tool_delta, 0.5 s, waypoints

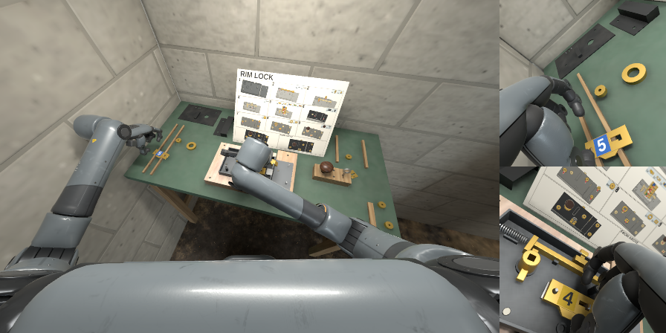R 29 536 343, -4 100 -9, 39 9 92, 22, tips 17 19 108, 26 73 108, 6 43 74, -13 40 65. L -401 534 451, -1 100 1, -26 0 -96, 26, tips 17 -17 107, 27 -76 109, 6 -44 75, -13 -40 66. Base. Camera 1453, 0 84 55, 100 0 0

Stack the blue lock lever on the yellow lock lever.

R321549428495496443501t500499500i500499500m500501501r500500502 L500500500500500500499t501500500i500500500m500500499r500500499
